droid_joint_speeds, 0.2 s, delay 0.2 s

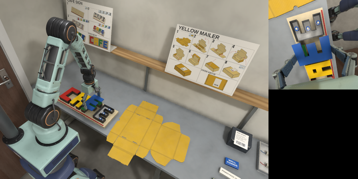R joints -5 30 9 127 -11 24 -67, 399 84 876, 0 0 -100, -100 0 0, 131. Torso joints 394. Base. Camera -205 -566 1760, 66 35 -66, 51 -86 5

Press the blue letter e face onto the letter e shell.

[0.29, 0.20, -0.08, 0.01, -0.09, -0.20, -0.24, 0.13, -0.007, 0.000, 0.000, 0.00]
